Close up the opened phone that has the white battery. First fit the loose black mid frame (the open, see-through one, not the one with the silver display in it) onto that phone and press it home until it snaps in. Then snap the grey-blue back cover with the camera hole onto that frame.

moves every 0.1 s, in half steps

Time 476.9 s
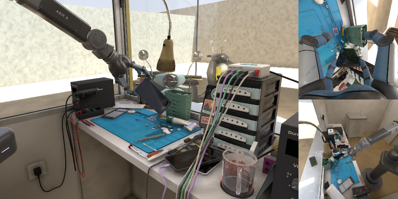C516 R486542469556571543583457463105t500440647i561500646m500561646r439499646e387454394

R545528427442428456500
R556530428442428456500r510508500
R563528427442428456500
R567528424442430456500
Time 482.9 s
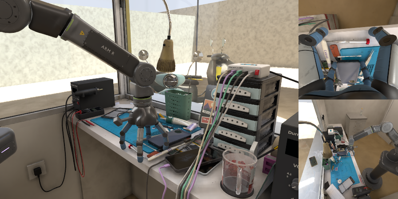C516 R493587411500600500515500599126t500427647i573500647m495569647r430508647e420479378

Rm499505499r499500499
Rr499498500
Rm500504500r498494500
Rm501503500r498493500
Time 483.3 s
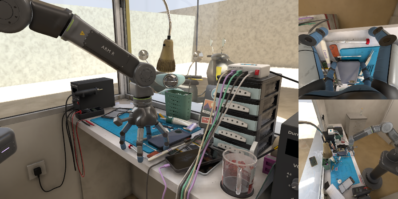C516 R493587411500600500515500599130t500427647i573500647m495574647r428504647e420479378

Rm502502500r498496500
Rr498496500
Rm503500500
Rm504500500r499497500
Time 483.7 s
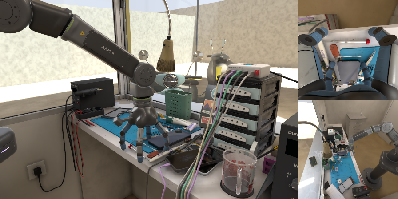C516 R493587411500600500515500599131t500427647i573500647m497575647r427500647e420479378

Rm504499500r499498499
Rm504499499
hold
Rm501499500
Rm499499501
R500496500
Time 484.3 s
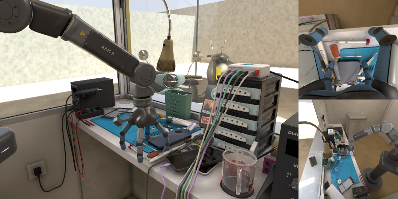C516 R493587411500600500515500599130t500427647i573500647m501573646r427499646e420479378

R500488500503500499500
R498472499505500494500m499500500r500501500
R494454499508500489500
R482434500515500481500t500499500i501500500m500501500
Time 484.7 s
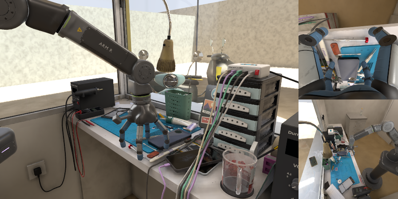C516 R493583411503600502515498599130t500427647i573500647m500573647r426499646e418476377

R470418500522500471500
R457406500528500465500t500498500i501500500m500502500r499500501
R450402501530500459500i501500500m500501500
R450414501527500462500r499500500
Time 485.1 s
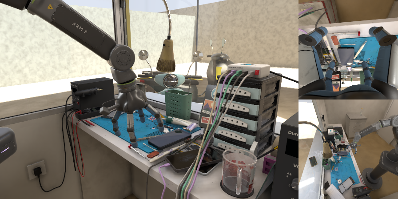C516 R488569412520597515513482597133t500425647i574500647m500575647r425500647e404461370

R459432501521500468500
R472456501516500479500
hold
R494490499
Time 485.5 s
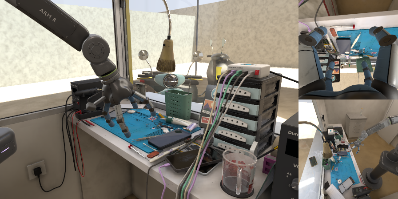C516 R483560412534591525510471595133t500425647i574500647m500575647r425500646e392453366

hold
hold
R500500500
hold
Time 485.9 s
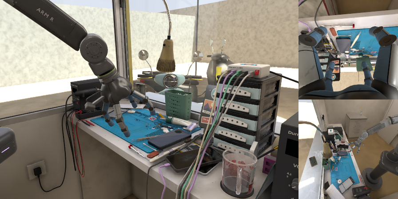C516 R483560412534591525510470595133t500425647i574500647m500575647r425500646e391453366

hold
hold
hold
hold
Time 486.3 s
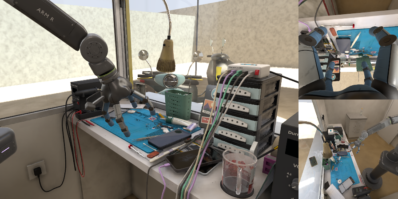C516 R483560412534591525510470595133t500425647i574500647m500575647r425500646e391453366

hold
hold
hold
hold
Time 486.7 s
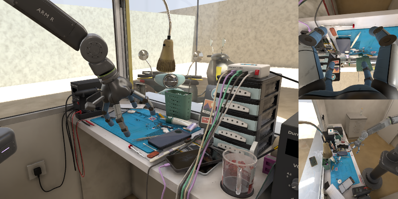C516 R483560412534591525510470595133t500425647i574500647m500575647r425500646e391453366

done
